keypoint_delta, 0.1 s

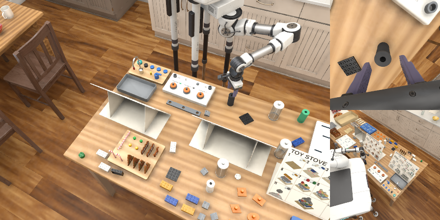R 297 1281 990, -1 100 1, -30 -1 95, 58. Base. Camera 2249, -6 82 56, 100 8 0

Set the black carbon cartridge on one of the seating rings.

R500502500500501499500501499 B500500500
